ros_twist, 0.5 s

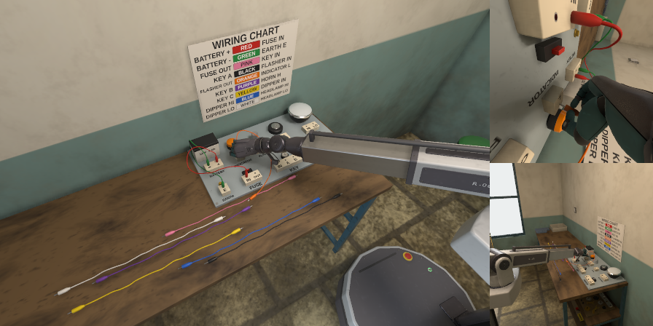R 795 570 61, 86 5 -51, -7 100 -2, 0, tips 18 36 104, 19 56 103, 7 33 78, -8 29 70, -18 31 62. Base. Camera 80 807 841, 61 -23 -76, -39 -92 -3

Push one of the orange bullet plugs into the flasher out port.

twist: {linear: {x: -0.009, y: -0.001, z: -0.001}, angular: {x: 0.01, y: 0.00, z: 0.00}}
gripper: {position: 0.000}
thumb: {thumb_x: 0.000, thumb_y: 0.000, thumb_z: 0.000}
index: {index_x: 0.000, index_y: 0.000, index_z: 0.000}
middle: {middle_x: 0.000, middle_y: 0.000, middle_z: 0.000}
ring: {ring_x: 0.000, ring_y: 0.000, ring_z: 0.000}
little: {little_x: 0.000, little_y: 0.000, little_z: 0.000}
cmd_vel: {linear: {x: 0.000, y: 0.000}, angular: {z: 0.000}}
